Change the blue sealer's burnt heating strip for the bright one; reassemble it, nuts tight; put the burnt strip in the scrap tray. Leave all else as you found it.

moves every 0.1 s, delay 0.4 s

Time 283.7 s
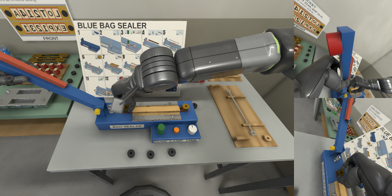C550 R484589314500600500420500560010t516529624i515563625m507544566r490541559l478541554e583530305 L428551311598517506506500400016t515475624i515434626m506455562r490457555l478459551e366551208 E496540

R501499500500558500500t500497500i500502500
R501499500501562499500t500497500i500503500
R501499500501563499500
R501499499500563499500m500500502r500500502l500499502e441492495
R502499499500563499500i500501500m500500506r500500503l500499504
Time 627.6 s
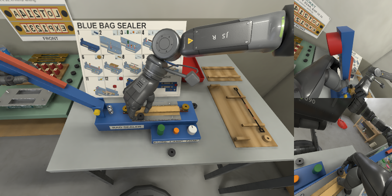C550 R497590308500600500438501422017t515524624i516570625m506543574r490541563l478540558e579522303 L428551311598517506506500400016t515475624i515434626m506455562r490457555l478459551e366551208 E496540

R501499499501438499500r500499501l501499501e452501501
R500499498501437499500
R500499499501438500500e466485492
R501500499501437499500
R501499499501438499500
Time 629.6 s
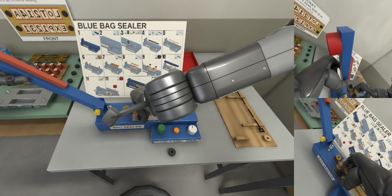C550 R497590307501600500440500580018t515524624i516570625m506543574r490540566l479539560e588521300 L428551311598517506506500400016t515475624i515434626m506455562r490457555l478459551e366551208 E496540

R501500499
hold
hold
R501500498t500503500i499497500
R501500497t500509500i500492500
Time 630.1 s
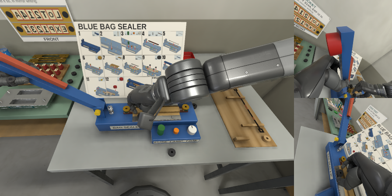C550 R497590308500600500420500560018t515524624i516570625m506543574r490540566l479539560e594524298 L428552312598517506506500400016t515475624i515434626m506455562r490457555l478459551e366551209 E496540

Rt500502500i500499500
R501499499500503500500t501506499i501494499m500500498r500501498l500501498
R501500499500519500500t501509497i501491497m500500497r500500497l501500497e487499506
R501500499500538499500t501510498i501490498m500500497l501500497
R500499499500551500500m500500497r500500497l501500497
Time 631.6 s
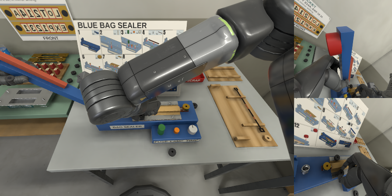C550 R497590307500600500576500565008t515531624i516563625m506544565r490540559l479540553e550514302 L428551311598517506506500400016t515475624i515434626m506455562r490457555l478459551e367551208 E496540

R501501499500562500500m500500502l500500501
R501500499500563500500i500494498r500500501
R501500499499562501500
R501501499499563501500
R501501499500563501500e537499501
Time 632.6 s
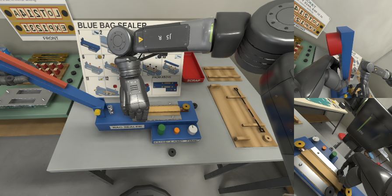C550 R497590307501600500504500400008t515531624i516563625m506544566r490542559l478541553e563526307 L428551311598517506506500400016t515475624i515434626m506455562r490457555l478459551e366551208 E496540

R501500499501562501500
R500500499500562501500
R499500498500562501500
R500499499500549501500
R502499499501526501500t502507498i500496499r500500501l501500501
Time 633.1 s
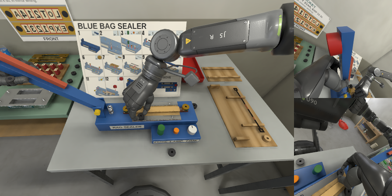C550 R497590307501600500417501444008t515531624i516563625m506544566r490542559l478541553e582518301 L428551311598517506506500400016t515475624i515434626m506455562r490457555l478459551e366551208 E496540

hold
hold
Rt502506499
Rt501503500i501498500
R500500499t499499500i500499500
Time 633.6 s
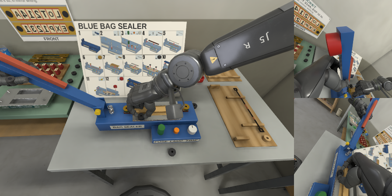C550 R497590307500600500402500519007t515531623i515562625m506544566r490542560l479541554e579493284 L428551312598517506506500400016t515475624i515434626m506455562r490457555l478459551e367551209 E496540

Rt499498500i500501500
Rt500498500
Rt500498500i500502500
Rt500497500i500503500
Rt500497500i500503500
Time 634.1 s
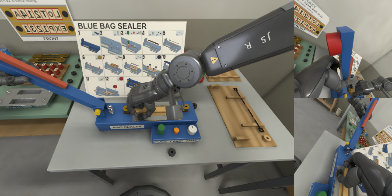C550 R497590307500600500402500519008t515530624i516563625m506544566r490542560l479541554e578493284 L428551312598517506506500400016t515475624i515434626m506455562r490457555l478459551e366551209 E496540

hold
Rt500498500i499502500m500500502r500500502l500500502
Ri499502500m500501503
R501499499500486500500t501498501i500502501m500501504l500500503e513517512
R501499499500463500500m500501503r500500502
R502499501500445500500i500501500m500500502
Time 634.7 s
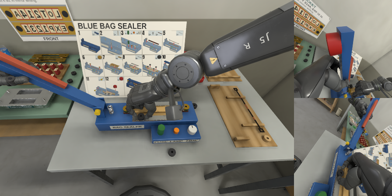C550 R497591307500600500402500519015t514526624i515567625m506544567r490542560l479541555e578493284 L428551312598517506506500400016t515475624i515434626m506455562r490457555l478459551e366551208 E496540

R503499502500439500500m500500502r500500502l500499501
R501499500500438500500
R500499498500437500500m500500502r500500502l500499501
R500499498500437500500r500499501
R501499499500437500500m500499501l501500501e447513515
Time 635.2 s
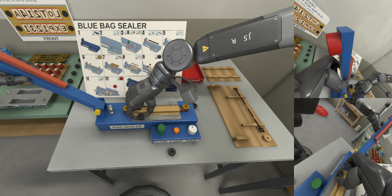C550 R497590307500600500411500454018t515524625i515569625m506545571r490542563l478540558e585515297 L428551311598517506506500400016t515475624i515434626m506455562r490457555l478459551e366551208 E496540

R501500499500437499500m500499501r500499501
R501499498500437499500
R501499498500437499500
R501499499501437499500
R501499499502438500500e466484492
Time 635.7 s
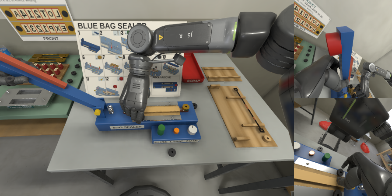C550 R497591307499600500503500400018t515524625i515570625m506544573r490541565l479539559e564527307 L428551311598517506506500400016t515475624i515434626m506455562r490457555l478459551e366551208 E496540

R501499499501437500500
R502499499501437499500
R501499499501438500500e495489495
R501499499501437500500e501474489
R501499499500438500500e510470488
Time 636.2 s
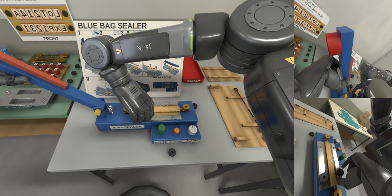C550 R497590307499600499592500460018t515524625i515570625m506544574r490540566l479540559e547523305 L428551311598517506506500400016t515475624i515434626m506455562r490457555l478459551e367551208 E496540

R501498499500437500500
R501498499500437500500
R501499499500438500500
R501499499500439500500
R501499499500439501500
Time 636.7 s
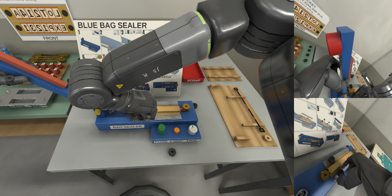C550 R498590307500600500583500556018t515524625i515570625m506544574r490540566l479540559e548515302 L428551311598517505506500400016t515475624i515434626m506455562r490457555l478459551e367551208 E496540

R501499498500438501500
R501499499501441501500
R501499500501446501500
R502499500500453501500e540516489
R501499500500470501500
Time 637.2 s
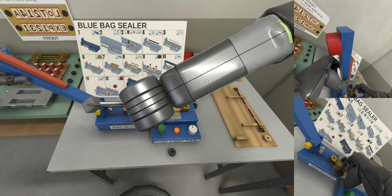C550 R497590307501600499475501597018t515524625i515570625m506544574r490540566l479540559e577517301 L428551311598517506506500400016t515475624i515434626m506455562r490457555l478459551e366551208 E496540

hold
hold
R501499500
Rt500503500i500499500
Rt500506499i500493500
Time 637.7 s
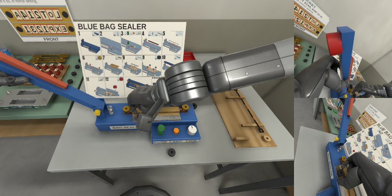C550 R497591307500600500420500560018t515524625i515570625m506544574r490540566l479540559e594524298 L428552312598517506506500400016t515475624i515434626m506455562r490457555l478459551e366551209 E496540

R501500499i500491500
Rt500505500i500496500
R501500499500502500500
R502500499500517500500t500502500i501496499e489500505
R501500499500535499500t500506498i501491498m500500498r500500498l500500498
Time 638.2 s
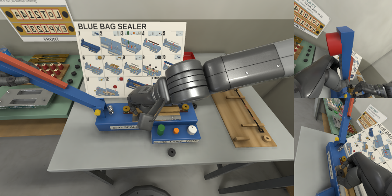C550 R497591307500600500420500560011t515528624i515565625m507544574r490540566l479540559e594524298 L428552312598517506506500400016t515475624i515434626m506455562r490457555l478459551e366551209 E496540

R500500499499548500500t501509497i502487497m500500497r500500497
R500499499500555500500m500500497l500500497
R501499499500558500500t503510497m500500497r500500497e438483509 Lt503485496
R501499499500560499500m500500497r500500497l501500498
R501500499500560499500i501489497m500500497l501501498
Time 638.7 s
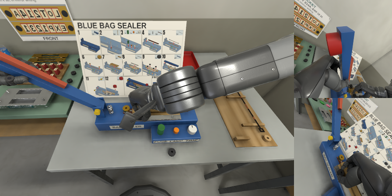C550 R497590307500600499452501588009t514530624i516563625m507544572r490540564l479540558e585522301 L428551311598517506506500400016t515475624i515434626m506455562r490457555l478459551e366551208 E496540

R501500499500560499500m500500497r500500497l500501498e449499502
R501500498500558499500t502505499i500493498m500500497l500500498e452491494
R501500498499559499500e460488491
R501500499499559500500t502505499r499502499l500500499e473507500
R501500499500560500500e487530512
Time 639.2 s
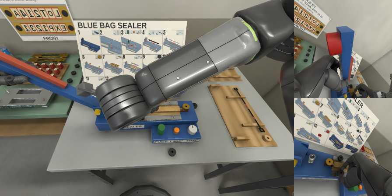C550 R497590307499600500543501590007t514531623i516563626m507544568r491540561l479540555e562517304 L428551311598517506506500400016t515475624i515434626m506455562r490457555l478459551e367551208 E496540

R501500499500559500500
R501500499499559500500m500500501r500500501l500500501
R501500498500558500500e503506503
R500500499500559500500
R500500499500559501500
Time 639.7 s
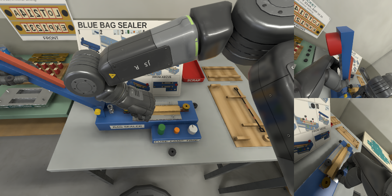C550 R498590307500600500600500496008t515531624i515563626m507544566r490542558l479540553e546522305 L428551311598517506506500400016t515475624i515434626m506455562r490457555l478459551e367551208 E496540

R501501500500559501500
R501500500500559501500
R501500500500560501500
R501500500500560501500
R501500500500560501500
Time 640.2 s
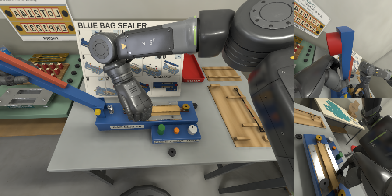C550 R497590307501600500547500411007t516531624i515563625m507544566r490542559l478540554e553525307 L428551311598517506506500400016t515475624i515434626m506455562r490457555l478459551e367551208 E496540

R501501500501560501500
R501501500501559501500
R501501500501559501500t501505499i501494498
R501502500501560501500e521458469
R502502501501547501500t501505499i501494498m500500499r500501498l500501499
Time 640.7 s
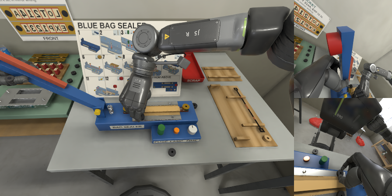C550 R497590307501600499445500416005t514532623i516560625m507544566r490542559l478540554e576521304 L428551311598517506506500400016t515475624i515434626m506455562r490457555l478459551e366551208 E496540

R503502501501524501500t504506498i501494498m500501498l500501498
R503502501501507501500
Rt503506499m500501498r500501498l501501498
hold
R502501500t503504499i500495499r500500499l501500500
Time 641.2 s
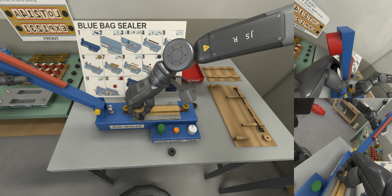C550 R497590307501600499401501485001t512535623i517557624m507544566r490542558l478541553e585505292 L428551311598517506506500400016t515475624i515434626m506455562r490457555l478459551e366551209 E496540

R502498500t503498500i499502500m500498503r500498503l501499503
R502497500501486500500t502491501i498510501m500497506r500498507l501497505
R501497500501464500500t501489502i498512502m499499506r500498508l500498504
R501498500500460501500i499510501
R501499500500476501500m500500502r500499503l500500502
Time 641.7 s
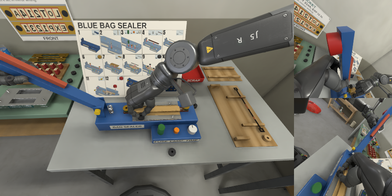C550 R497589307500600499401500486001t514535623i516558624m507545564r490542557l479541552e586505291 L428551311598517506506500400016t515475624i515434626m506455562r490457555l478459551e366551208 E496540

R501499499500493500500m500500502r500500502
Rm500500502l500500502
Rm500500502l500500502
Rm500500502
Rm500500502
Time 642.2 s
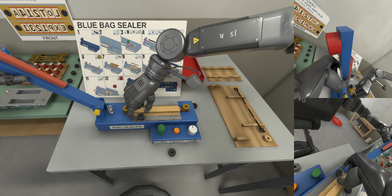C550 R497589307500600499416500445017t515525625i515570625m506543571r490540565l479539557e585516298 L428551311598517506506500400016t515475624i515434626m506455562r490457555l478459551e366551208 E496540

Rm500501502
hold
hold
R501503499501499500500
R501507499
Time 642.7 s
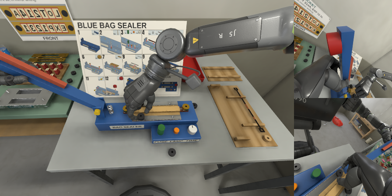C550 R497589307500600499416500445018t515524625i515570625m506543574r490540566l478539559e585516299 L428551311598517506506500400016t515475624i515434626m506455562r490457555l478459551e366551208 E496540

R501507499
R501503499
R501500499
hold
hold
Rt500506500i500496500
